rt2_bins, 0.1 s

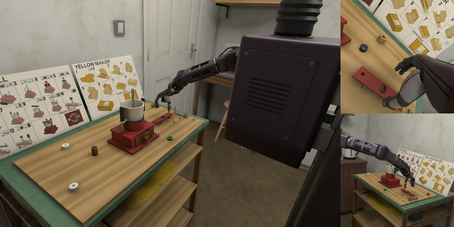R 613 -295 85, 0 0 -100, 99 11 0, 61, tips 12 2 104, 20 76 105, 5 76 105, -8 33 56, -18 33 50. Base. Camera -35 441 523, 57 -70 -43, -76 -65 5

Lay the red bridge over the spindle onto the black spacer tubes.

0 128 128 120 128 128 128 86 128 134 128 128 123 128 128 124 128 128 128 128 128 128 128 128 128 128
